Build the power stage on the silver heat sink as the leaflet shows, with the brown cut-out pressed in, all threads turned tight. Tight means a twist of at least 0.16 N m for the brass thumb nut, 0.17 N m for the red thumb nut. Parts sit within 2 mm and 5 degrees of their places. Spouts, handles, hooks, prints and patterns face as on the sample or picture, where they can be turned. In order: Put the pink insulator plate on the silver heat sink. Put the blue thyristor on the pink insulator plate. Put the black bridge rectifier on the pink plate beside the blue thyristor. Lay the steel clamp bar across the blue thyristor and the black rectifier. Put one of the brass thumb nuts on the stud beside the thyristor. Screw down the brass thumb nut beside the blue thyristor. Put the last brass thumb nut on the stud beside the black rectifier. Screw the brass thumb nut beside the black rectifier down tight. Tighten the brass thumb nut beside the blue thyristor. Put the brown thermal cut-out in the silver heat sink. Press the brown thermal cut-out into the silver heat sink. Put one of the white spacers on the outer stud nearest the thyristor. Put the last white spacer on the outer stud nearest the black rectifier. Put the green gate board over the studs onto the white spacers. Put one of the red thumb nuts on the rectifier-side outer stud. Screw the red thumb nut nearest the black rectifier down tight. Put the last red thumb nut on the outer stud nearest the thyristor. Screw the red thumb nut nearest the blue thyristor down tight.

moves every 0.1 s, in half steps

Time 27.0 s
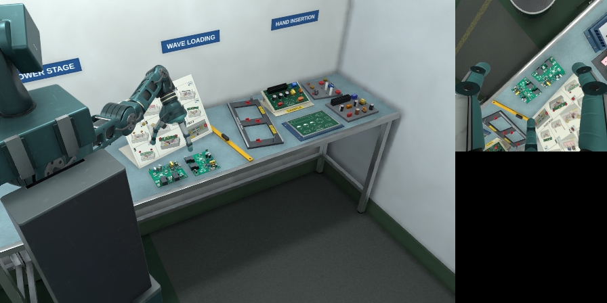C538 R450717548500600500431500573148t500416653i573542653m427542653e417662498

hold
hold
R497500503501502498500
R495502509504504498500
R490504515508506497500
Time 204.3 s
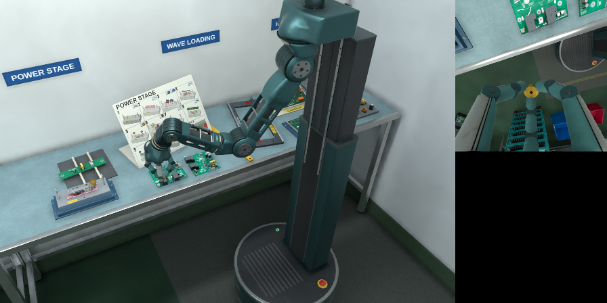C538 R436745526500600500593500464019t500482651i515509652m484509652e508713533

B569501509
B567501509
B563501508
B560501508
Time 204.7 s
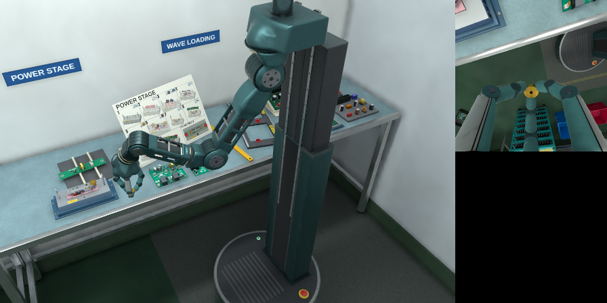C538 R408745505500600500595500467019t500482651i515509652m484509652e483713517

B556501507
B552501506
B548501505
B543501505
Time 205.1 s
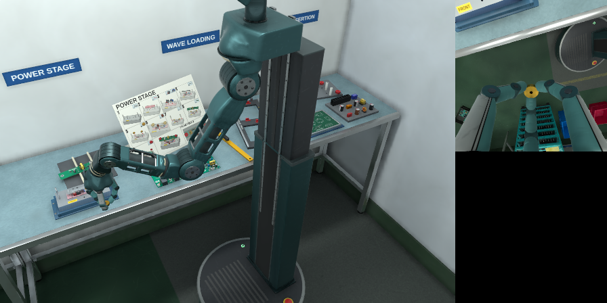C538 R389745491500600500595500470019t500482651i515509652m484509652e464713504

B538500504
B533500503
B528500504
B522500504
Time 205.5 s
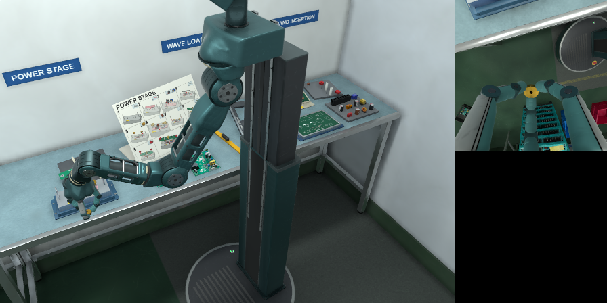C538 R377745481500600500596500471019t500482651i515509652m484509652e452713495

B516500502
B510500502
hold
B502500495
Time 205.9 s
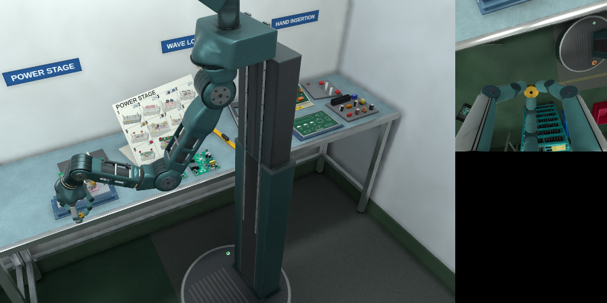C538 R373745478500600500596500471019t500482652i515509652m484509652e448713493

Rm511492494 B505500482
B510500466
B514500451
R494504500 B517499439
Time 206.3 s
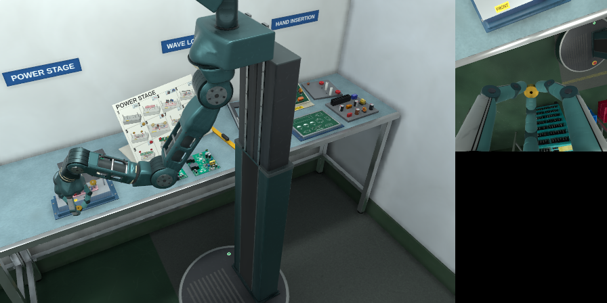C538 R368745488500600500593500463019t500482651i515509652m484509652e443713496

R497502503 B519499430
B520499427
B520499425
B519499427
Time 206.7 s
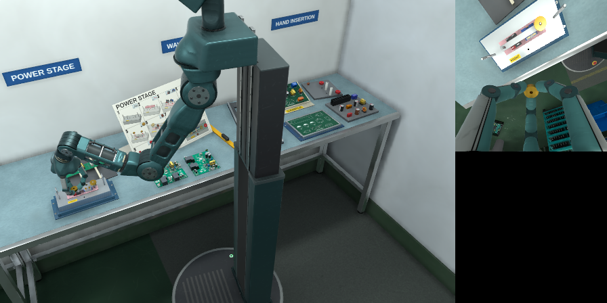C538 R357745515500600500583500444019t500482652i515509652m484509652e432713506

B518499432
Rm511492494 B516499442
Rm511492494 B513499454
Rm511492494 B508500469
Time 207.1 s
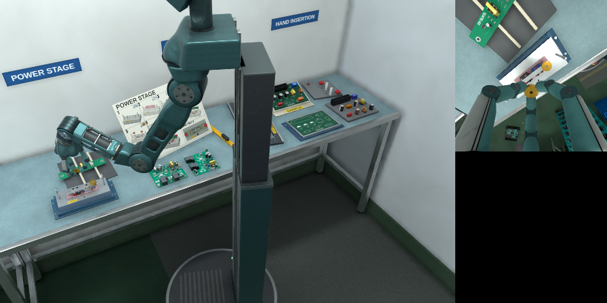C538 R353745538500600500572500431019t500482652i515509652m484509652e426713516

R501498498m511492494 B504500485
R501498496m511492494
Rm511492494
Rm511492494
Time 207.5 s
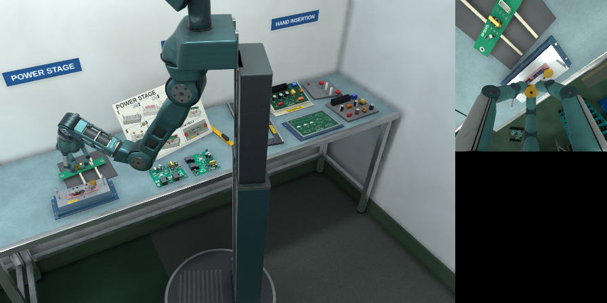C538 R353745541500600500570500429019t500482651i515509652m484509652e425713518

R500500500m511492494
Rm511492494
Rm511492494
Rm511492494
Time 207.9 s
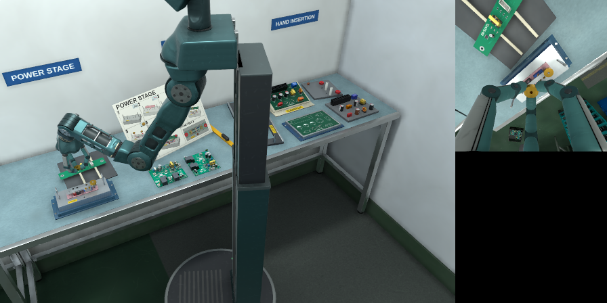C538 R352745541500600500570500429019t500482652i515509652m484509652e425713518

Rm511492494
Rm511492494
Rm511492494
R495504496500498500500m511492494
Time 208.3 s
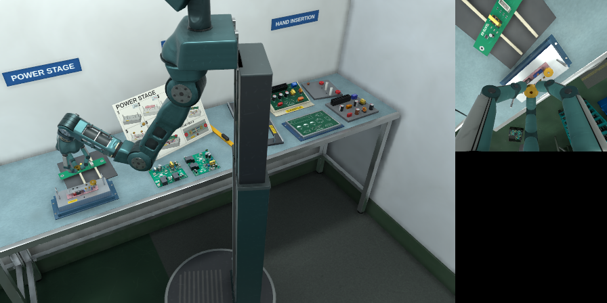C538 R352745541500600500570500429019t500482652i515509652m484509652e425713518

R492510491500494500500m511492494
R483522477500488500500m511492494
R472534465500484500500m511492494
R464542459500480500500m511492494
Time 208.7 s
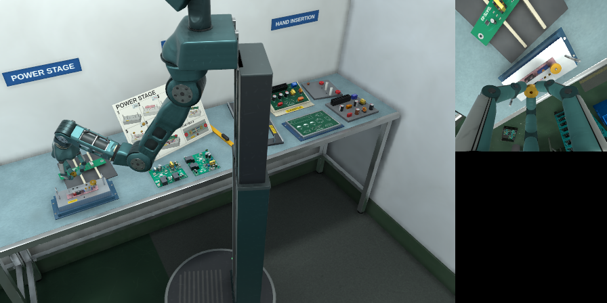C538 R348751535500600500577500436019t500482652i515509652m484509652e424713516

R464542459500480500500m511492494
R472534465502484501500m511492494
R483522477500490503500t500506498m511492494
R493510489499494502500m511492494
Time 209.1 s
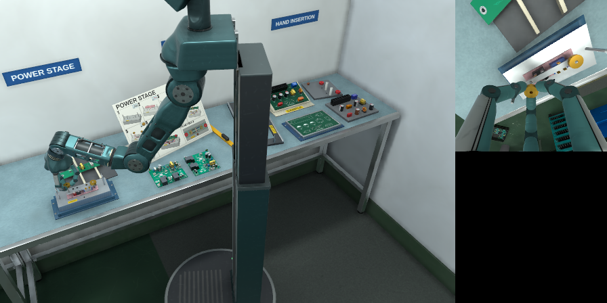C538 R342757529500600500583500444019t500482652i515509652m484509652e422712514

R498502499m511492494
Rm511492494
R500500500m511492494
Rm511492494
Rt500507497m511492494
Rm511492494
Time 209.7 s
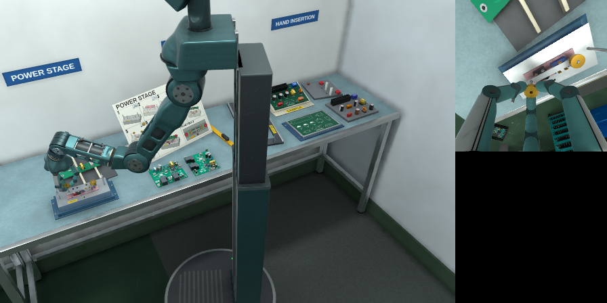C538 R342757529500600500583500445019t500482652i515509652m484509652e422712514

Rm511492494
Rm511492494
R500504500m511492494
R500508500m511492494
R500510500m511492494
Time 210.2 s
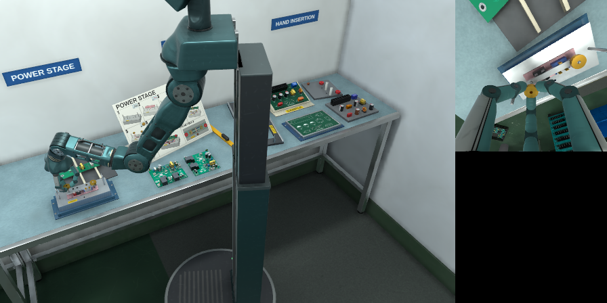C538 R342759529500600500583500445019t500482652i515509652m484509652e422712514

R500510500m511492494
R500508500m511492494
R500506500m511492494
R500504500m511492494
